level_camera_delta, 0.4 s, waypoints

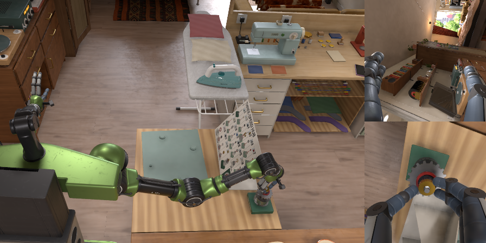R 493 1303 863, 0 100 0, -91 0 -42, 24, tips 0 -20 145, 12 20 145, -12 22 147. L -628 1083 1281, 3 -32 95, 1 95 32, 126, tips 0 75 145, 12 -74 147, -12 -74 147. Base. Camera 2203, 5 71 70, 100 -7 0

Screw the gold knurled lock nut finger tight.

R500500500500441500499t500500500i500499500m500500500 L500500500500500500500 B500500500
